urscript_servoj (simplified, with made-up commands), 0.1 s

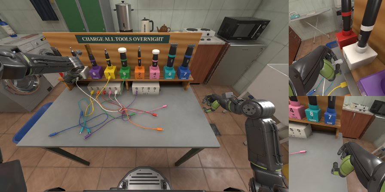R joints 4 36 20 121 50 -84 32, 448 -338 114, 17 42 -89, 96 -28 5, 17, tips 17 25 107, 17 69 107, 6 44 74, -10 40 66, -21 39 60. L joints -64 145 32 69 76 -61 139, 647 458 153, 43 4 -90, 2 -100 -3, 4, tips 19 -33 107, 18 -58 109, 6 -46 61, -10 -44 54, -22 -43 49. Torso joints 387. Base. Head 0 46. Camera 103 0 557, 69 0 -72, 0 -100 0
right: servoj([0.0757, 0.6352, 0.3505, 2.1195, 0.8769, -1.4617, 0.5617])
right: rq_move(211)
right: set_thumb([0.017, 0.025, 0.107])
right: set_index([0.017, 0.069, 0.107])
right: set_middle([0.006, 0.044, 0.074])
right: set_ring([-0.010, 0.040, 0.066])
right: set_little([-0.021, 0.039, 0.060])
left: servoj([-1.1236, 2.5256, 0.5656, 1.2106, 1.3295, -1.0629, 2.4249])
left: rq_move(245)
left: set_thumb([0.019, -0.033, 0.107])
left: set_index([0.018, -0.058, 0.109])
left: set_middle([0.006, -0.046, 0.061])
left: set_ring([-0.010, -0.044, 0.054])
left: set_little([-0.022, -0.043, 0.049])
set_torso([0.387])
set_base([0.000, 0.000, 0.0000])
set_head([0.0005, 0.8011])

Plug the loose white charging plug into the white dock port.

right: rq_move(209)
right: set_little([-0.022, 0.040, 0.059])
left: servoj([-1.1202, 2.5237, 0.5645, 1.2164, 1.3281, -1.0642, 2.4264])
left: rq_move(255)
left: set_thumb([0.019, -0.048, 0.099])
left: set_index([0.022, -0.041, 0.097])
left: set_ring([-0.011, -0.044, 0.055])
left: set_little([-0.022, -0.043, 0.051])
set_base([0.000, 0.000, 0.0002])
set_head([-0.0017, 0.7997])
